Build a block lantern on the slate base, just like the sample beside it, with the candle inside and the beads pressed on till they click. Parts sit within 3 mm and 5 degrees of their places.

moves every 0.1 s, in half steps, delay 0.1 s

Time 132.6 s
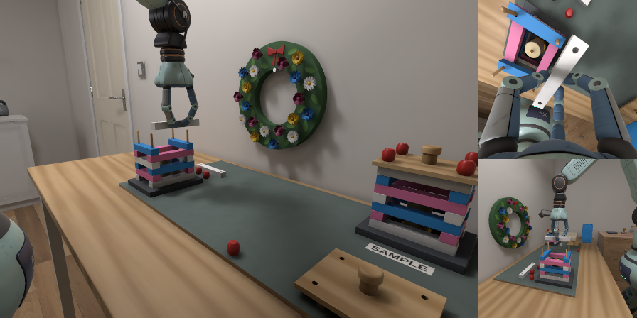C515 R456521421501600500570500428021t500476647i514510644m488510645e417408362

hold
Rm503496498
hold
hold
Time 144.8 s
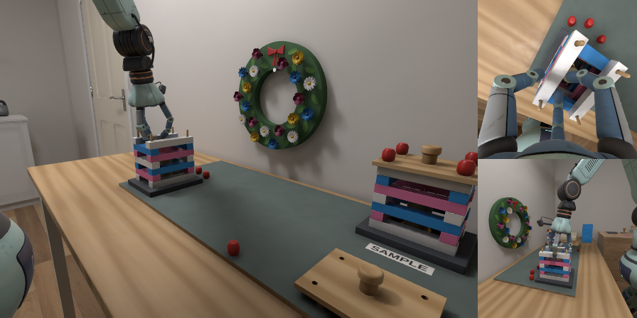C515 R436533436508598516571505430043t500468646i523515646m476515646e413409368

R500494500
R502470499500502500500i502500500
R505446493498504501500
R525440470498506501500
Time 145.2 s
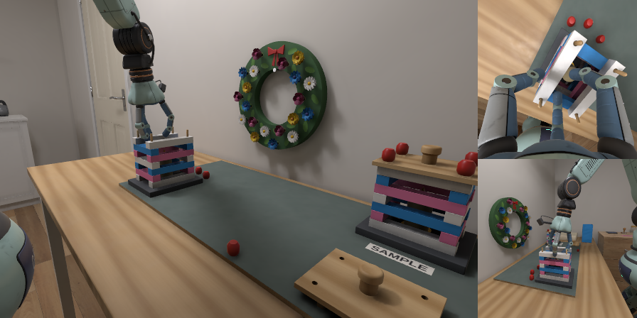C515 R437528436508598515571505429045t500469647i526515646m474516646e411407365

R547450449497508502500t500501500i499500500m501499500
R563478433497510502500t500505499i494497499m505497499
R572506423497512502500t500501500i500501500m500499500
R574520420496512500500i501500500m499500500
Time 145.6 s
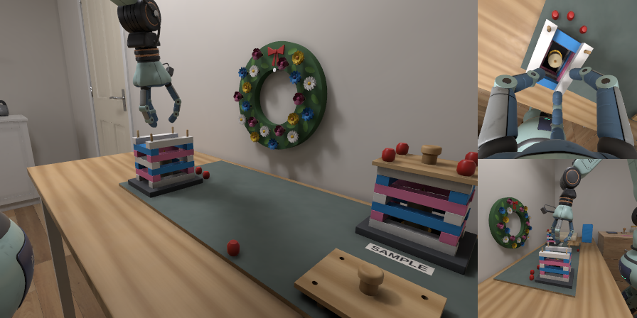C515 R447521424508599513566505425040t500471646i524514646m476514646e412404355

R572522419496510500500i502501501
R573522418497510502500
R574522420497512502500
R574522420496512500500
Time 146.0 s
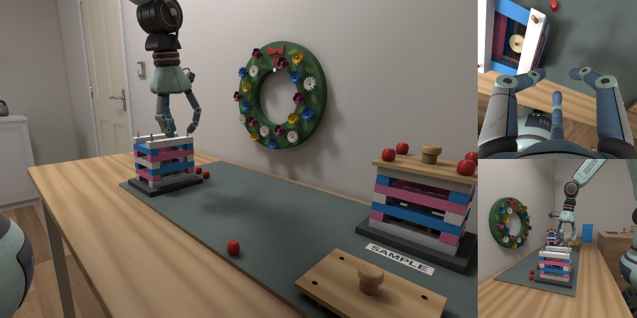C515 R463525406507599511559505420044t500470647i526515647m474515646e416404353

R573522418496510500500
R572520419496510500500
R574522420496510500500
R573522421496510500500
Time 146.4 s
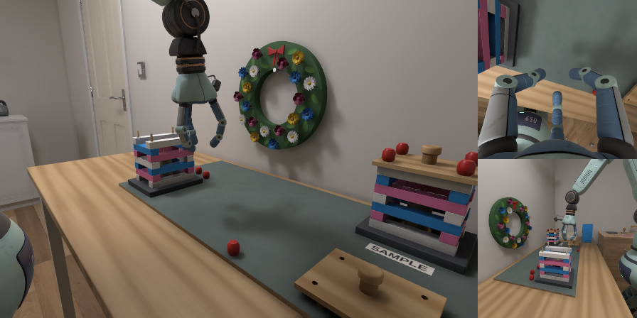C515 R478530388506599508552504415044t500470647i526515647m474515646e423406352

R573522418497512502500
R574520420497512502500
R573522418497510502500
R573522418496510500500
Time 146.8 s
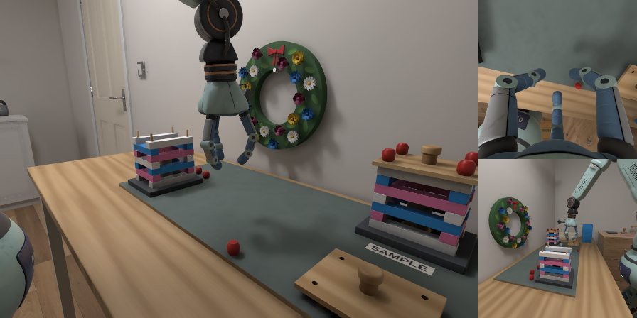C515 R494534371505600506545503411044t500470647i526515647m474515646e435411349

R573522418496512500500
R573520421497512502500
R573522421497510502500
R572522419497510502500
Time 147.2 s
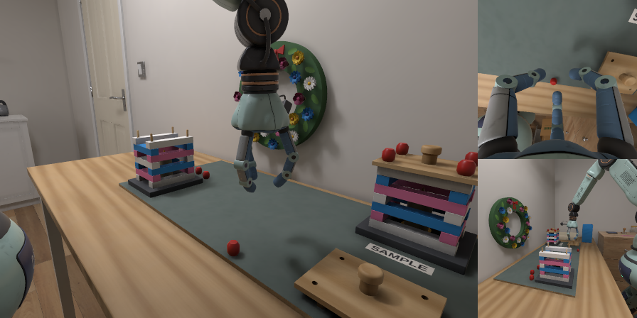C515 R510539353503600504537502407044t500470647i526515647m474515646e447418344

R572520419497510502500
R573520421497510499500
R571522422497512499500
R569520423497512502500
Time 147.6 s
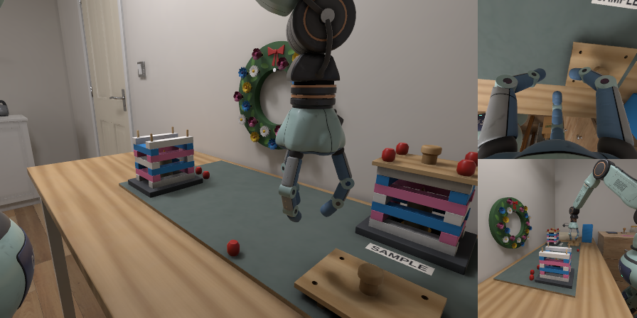C515 R526544335502600502530501405044t500470647i526515647m474515646e459427337

R563518428497510502500
R551516444498508501500
R536512462
R518506479
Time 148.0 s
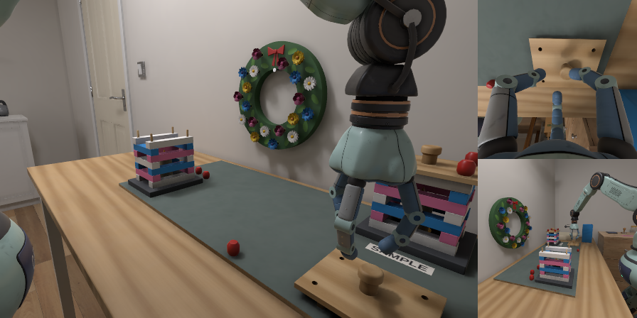C515 R538547321500600501523501403044t500470647i526515647m474515646e468437331

hold
hold
hold
hold
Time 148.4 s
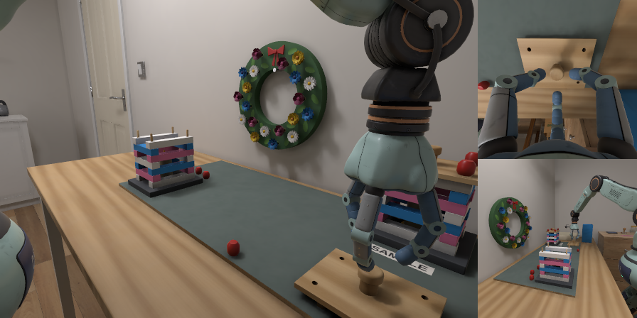C515 R539548320500600500523500403044t500470647i526515647m474515646e468437330

R498522501498502501500
R494542501t500505500i495497500m504498500
R496540500
R497526499t500505500i495497500
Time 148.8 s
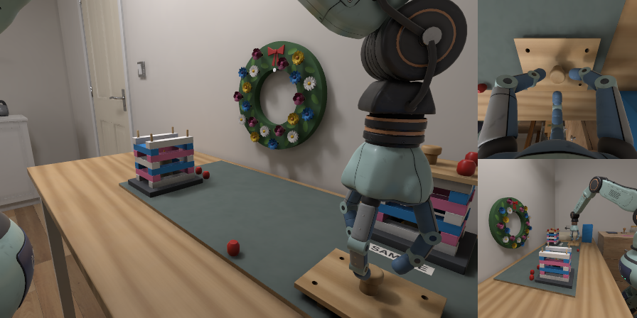C515 R539553320499600500523500403039t500473647i524514647m476514646e470440330

R498514501t500505500i495497500m504498500
Rt500505500i495497500m504498500
R500500500t500505500i495497499
Rt500505500i500500499m504498500
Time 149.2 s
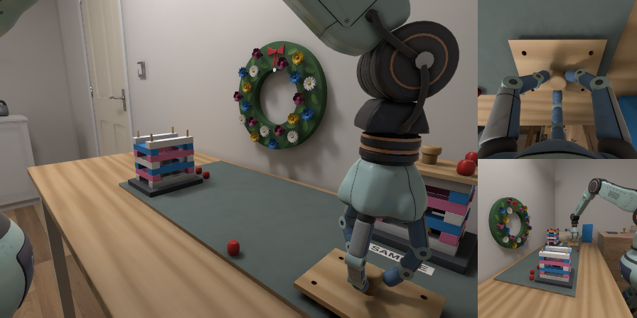C515 R539556320500600500523500403028t500479647i519511647m480512646e471441330

Rt500500499m504498500
Rt500501499i499499499m500499500
Rt500507497i490494496m507496497
Rt500513495i483491492m512493493
R500496500t500513495i484491492m514492493
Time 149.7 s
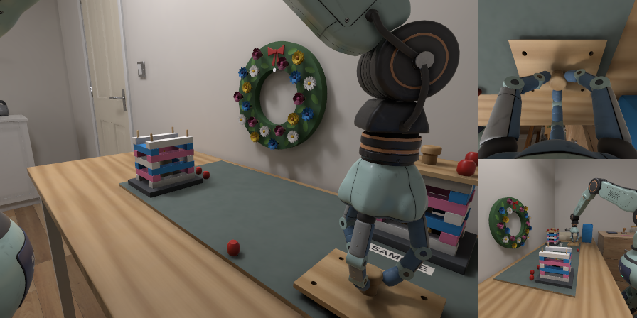C515 R539556320500600500523500403024t500481646i518511646m482510646e471441330

R500472500500496500500i484490492
R496446505500492500500m514492492
R482428521500482500500m515492492
R467424539500474500500t500513494i483489491m516491491
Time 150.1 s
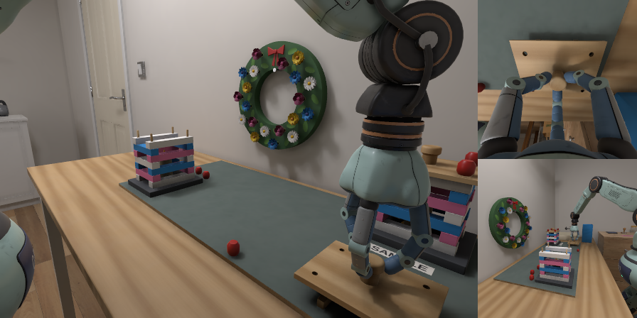C515 R538548321500600500527500404023t500481646i517511646m483510646e466434332

R452440559500470500500t500515493i481488489m518491490
R440462573500468500500t500516492i480487488m519490489
R435474577500468500500
R432476579501468502500
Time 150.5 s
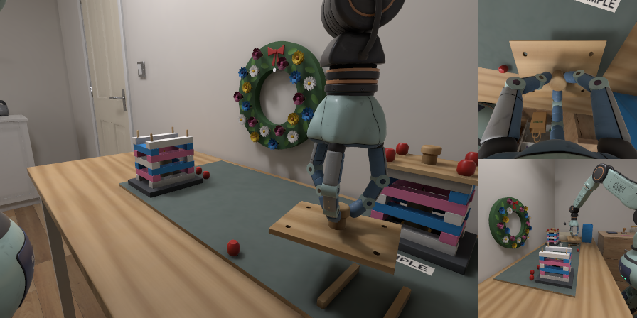C515 R527537334501600499549499413023t500482646i517510646m483510646e454422339

R433476581501470502500
R433476581501468502500
R434476578501468502500
R434476578501468502500
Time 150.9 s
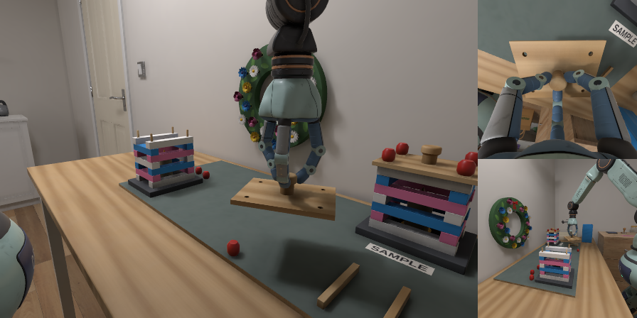C515 R512532351501600500568499427023t500482646i517510646m483510646e442415345

R433476581500468500500
R434476578500470500500
R434476578501470502500
R433476581501468502500
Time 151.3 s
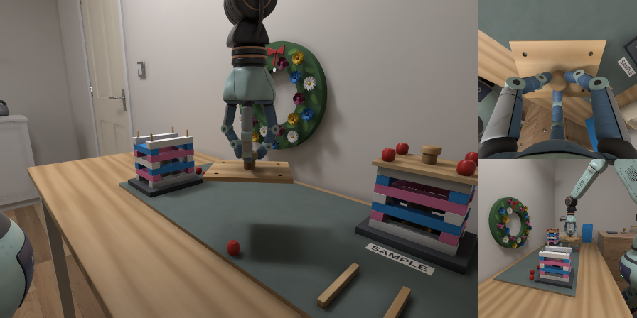C515 R497527368501600499583499445023t500482646i517510646m483510646e431409350

R433476581501468502500
R432476579501470502500
R432476579501470502500
R434476578501468502500
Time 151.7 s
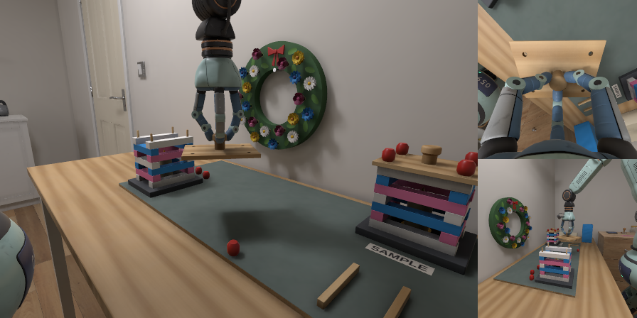C515 R483521386501600499594499466022t500482646i517510646m483510646e422406352

R434478578501468502500
R435476580501470502500
R433476581501470502500
R434476578501468502500
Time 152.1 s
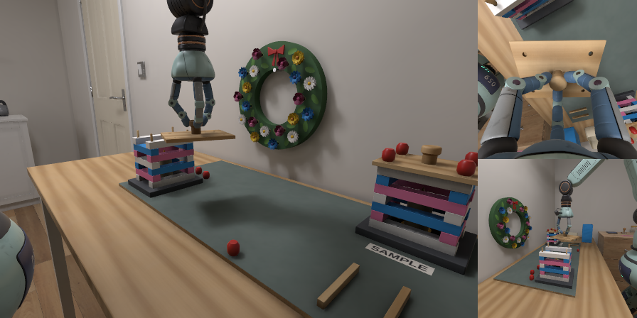C515 R468516403501600499599499489022t500482646i517510646m483510646e416405354

R434476578503468501500
R434478578503470501500
R437484576500470500500
R444496568500472500500
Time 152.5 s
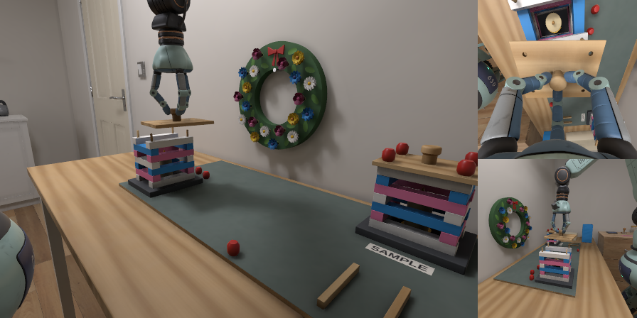C515 R454512420501600500599499513022t500482646i517510646m483510646e413405358

R466516542501482502500
R489530513
R500524500501498502500
hold
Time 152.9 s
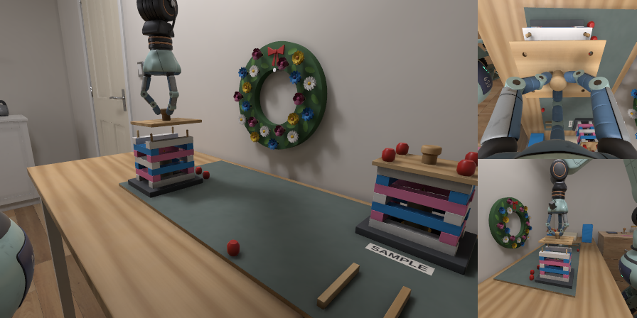C515 R447515427501600500597499524022t500482646i517510646m483510646e414407362

R500500500
hold
hold
R484504516504502503500
R471508530505502504500
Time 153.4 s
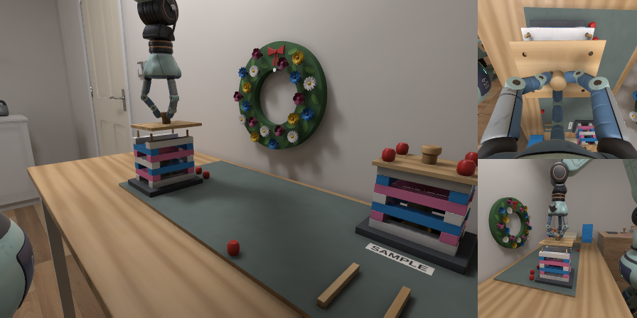C515 R447516428500600500597500525022t500482646i517510646m483510646e414407363

R477516524504502503500
R493524508
R500526500
R502524499t500511495i484491492m514492493
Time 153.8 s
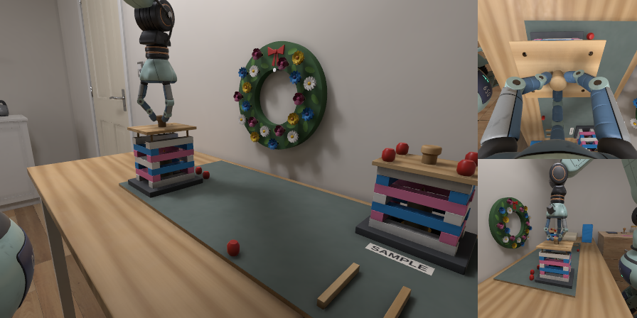C515 R443520432499600502597501523022t500482646i517510646m483510646e415409366

R499518498t500504499i494497498m505497498
R500512500t500499500i501500500m499500500
Rt500497500i503501500m497502500
Rt500495500i504502500m496503500
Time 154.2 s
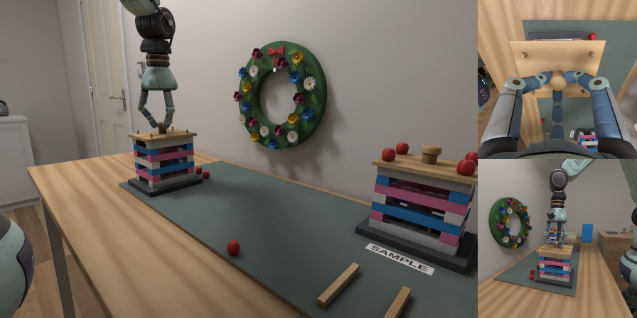C515 R443523432499600503597501523025t500481647i518511647m482511646e415409367

Rt500491499i507504499m492504500
Rt500492500i505503500m495503501
Rt500496500
hold
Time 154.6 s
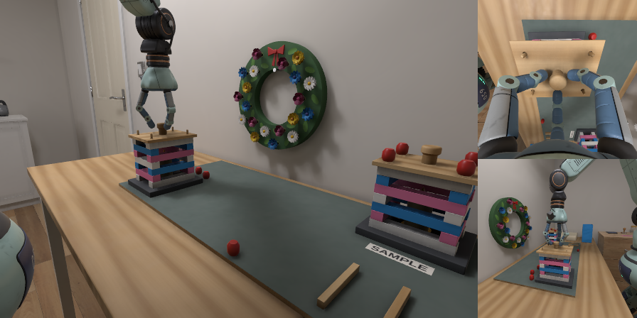C515 R443523432499600503597501523041t500471646i525514646m476514646e415409367

R500496500
R502472503
R509452511t500505500i496497500m504497500
R531470540t500504499i495497498m505496498
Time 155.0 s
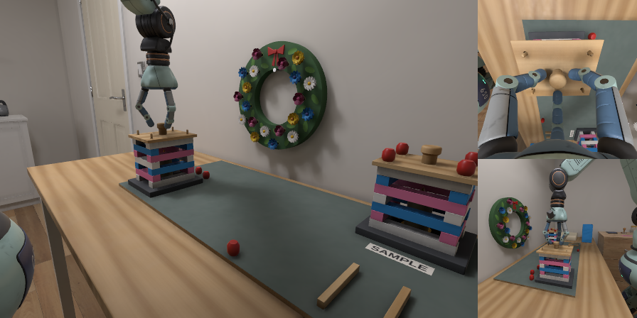C515 R444519433499600503597501523041t500472646i525515647m475515647e414408365

R555504570497498499500t500504500i496498500m503498500
R566524585t500505499i494496498m507496498
R565532588t500501501i500500501m500500501
R560542579t500505499i494496498m507496498
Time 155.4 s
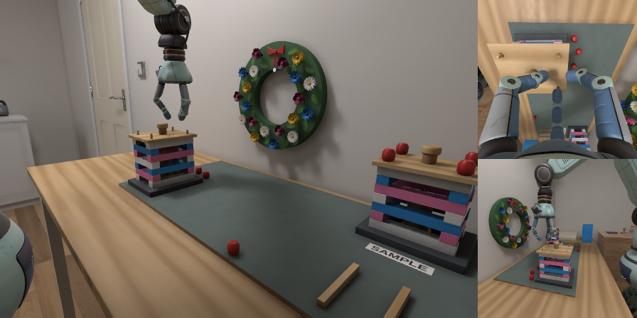C515 R456520447499600501597501524028t500478646i519511645m481511646e423419380

R555558570501500497500t500498501i502501501m498502501
R541582548
R524600523499498498500m496502501
R506606499
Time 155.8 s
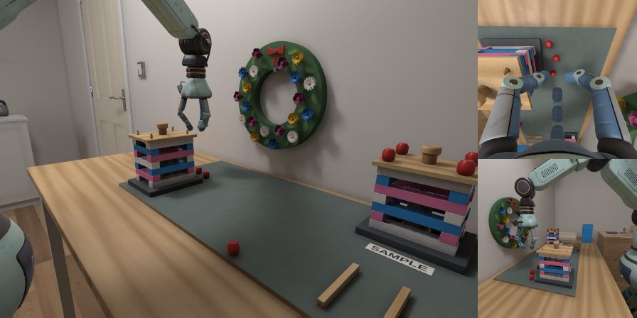C515 R466535460499600500597501524029t500477647i520511646m481512646e430434393

R494598485
R490576483
R493554488
R496528493
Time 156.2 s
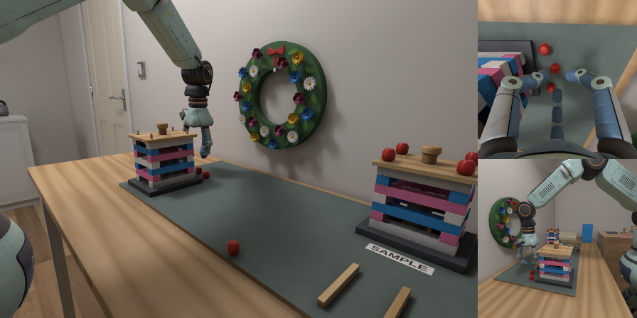C515 R465553457499600500597501525031t500476647i520511646m479512647e432440396

hold
hold
hold
hold
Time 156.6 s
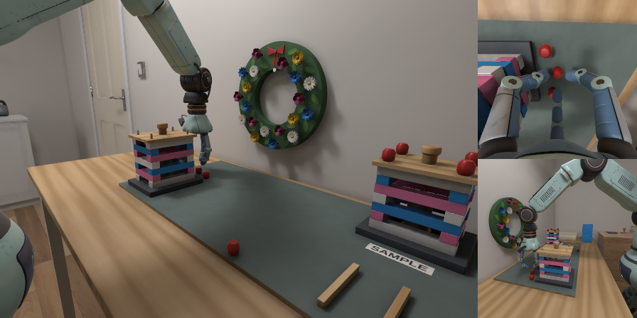C515 R465556457500600500597500525031t500476647i520512646m479512647e432440396

R500524500
R501544497t500506500i496498500m504498500
R502542499
R500528500t500506500i496498500m504498500
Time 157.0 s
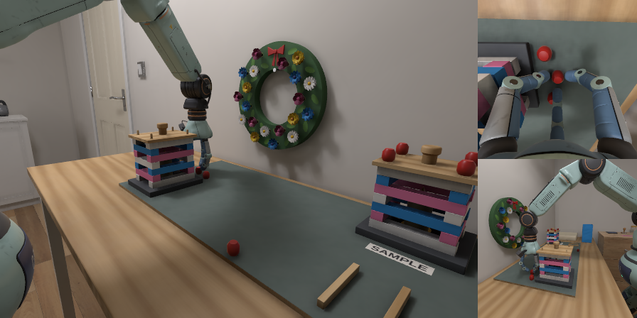C515 R465562457499600500597501525025t500480647i518510646m482510647e434444398

R500514500t500506500i496498500m504498500
Rt500506500i496498500m504497500
Rt500506500i496498500m504497500
Rt500503498i496498498m504498498
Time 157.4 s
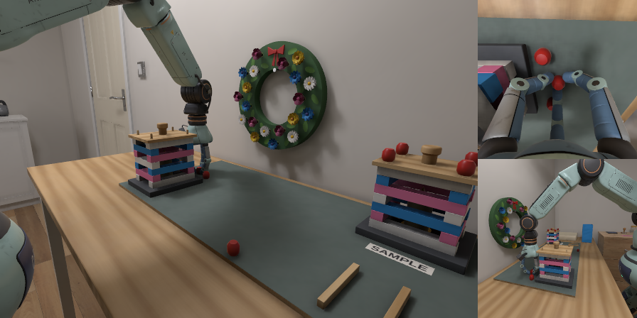C515 R465564457500600500597500525018t500485648i516509647m484509647e434445399

Rt500506496i491495495m509495495
Rt500509494i486492492m515492491
R500496500
R500472500
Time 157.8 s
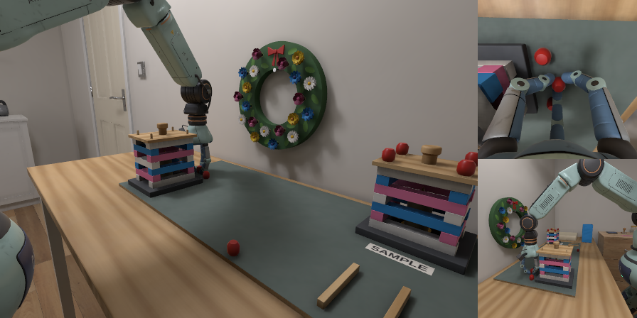C515 R465564457500600500597500525014t500487646i514508646m485508646e434445399

R500444500
R500418500i487494493m514493493
R499402498
R497396499
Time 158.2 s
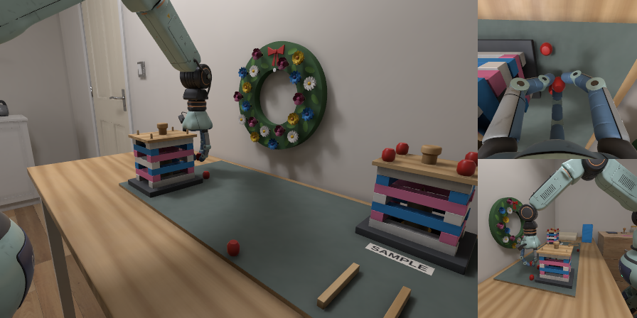C515 R465548457500600500597500525014t500487646i514508646m485508646e431436394

R492394498499500498500
R474402490
R454412480500500500500
R437430473
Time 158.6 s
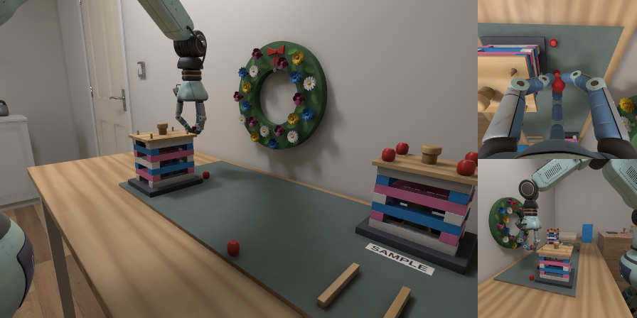C515 R459526454501600501597499525014t500487646i514508646m485508646e425424385

R429448471
R441464476
R458476482
R479490491i487495493m514494492
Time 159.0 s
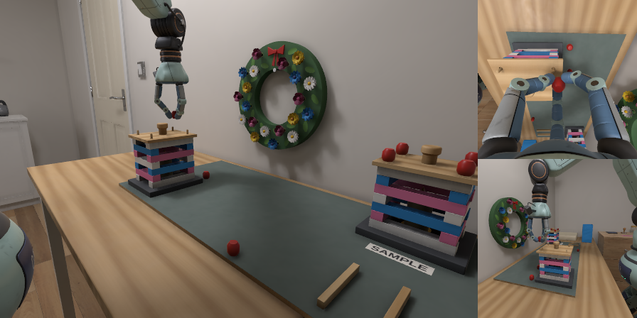C515 R447518449501600501597499525014t500487646i514508646m485508646e417415377

hold
hold
hold
hold
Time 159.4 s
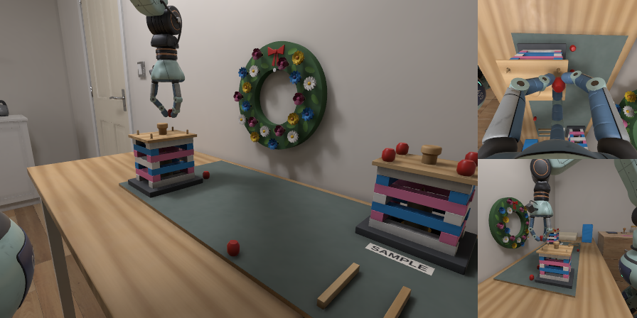C515 R446517449500600500597499525014t500487646i514508646m485508646e417415377

R503522501497500499500
R504544503492500498500
R502540503
R498524501
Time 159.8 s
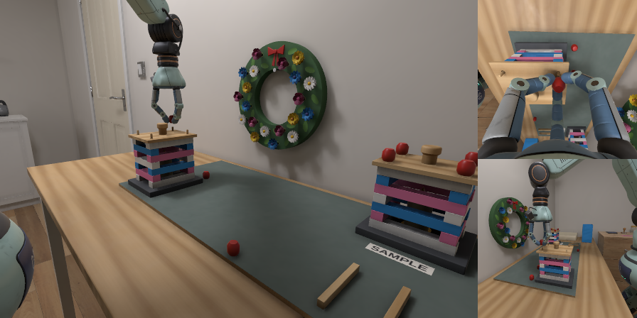C515 R447524449501600497597500525014t500487646i514508646m485508646e418418381

R499516498
R499514498
R500510500
Rt500507497i486496494
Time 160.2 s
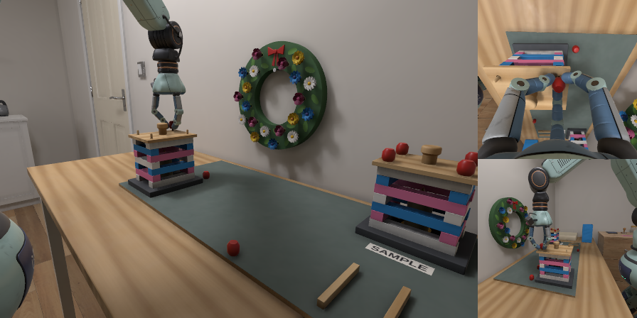C515 R446527449501600497597499525014t500487646i514508646m485508646e419419382

hold
hold
R502502499t500504499i493497497m508497497
R502504499t500500499i500499500m501500500
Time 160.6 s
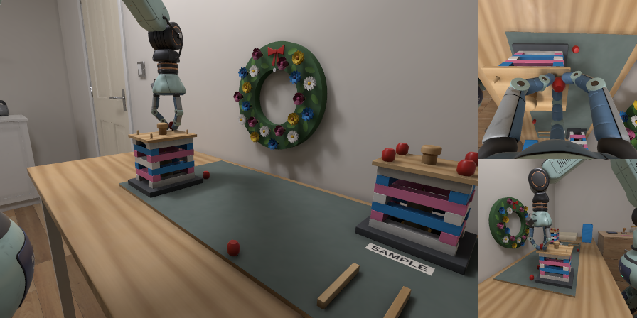C515 R446527449501600497597499525015t500487646i514508646m485508646e419419382

R500504500t500498500i502501500m498501500
Rt500496500i503502500m496502500
Rt500496500
Ri502502500
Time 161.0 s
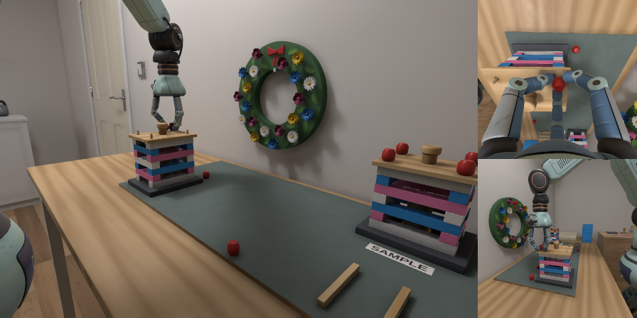C515 R446527449501600497597499525022t500483646i517510646m482510646e419419382

Rt500496500i501501500
R500498500i501501500
R500488500t500497500
R502476499t500504500i496498500m504498500
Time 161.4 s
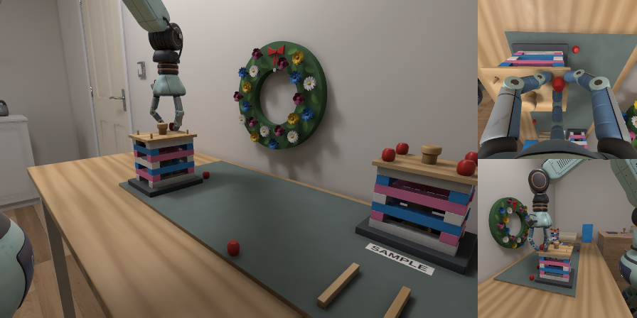C515 R446526449501600497597499525026t500479646i518511646m481511646e419419382

R504470500t500504500i496498500
R504468500503500501500m504498500
R503480498505500502500t500504500i496498500m504498500
R502494499505500502500i496498500m504498500
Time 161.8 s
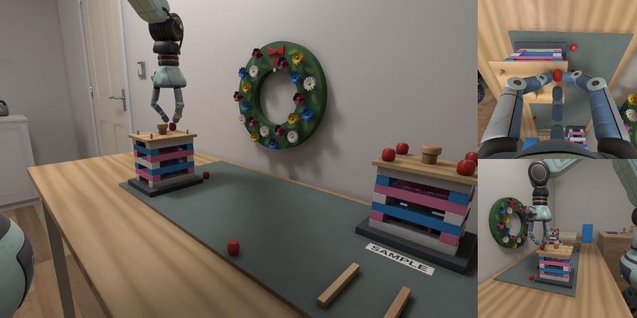C515 R447520449501600499597499525017t500484646i514509646m485509646e418417379

Rt500504500i496498500m504498500
Rt500504500i496497500m504497500
Rt500504500i496497500m504497500
Rt500504500i496497500m504497500
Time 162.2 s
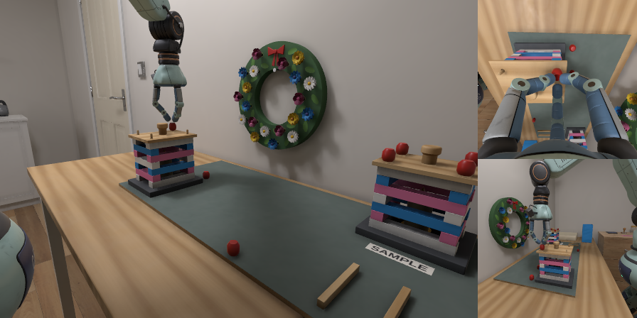C515 R447521449501600500597499525007t500489646i510506647m490506647e418416378

Rt500504500i496498500m505498500
Rt500504501i496498500m505498500
R500504500t500504501i496498500m504498500
R500508500t500501499i497498498m503498498
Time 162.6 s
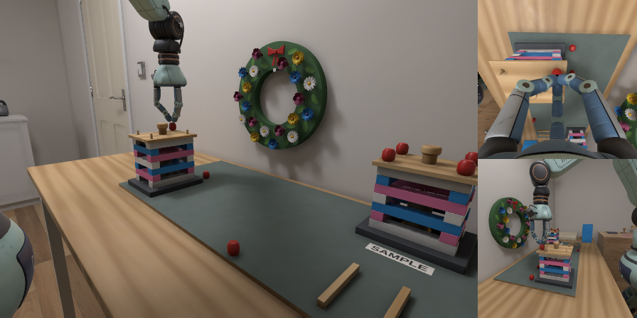C515 R447521449501600500597499525000t500492648i507504648m493504648e418416379

R500514500t500505497i493496496m507496496
R500520500t500507496i491495495m509494495
R500526500t500508497i490494495m510494495
R499528498
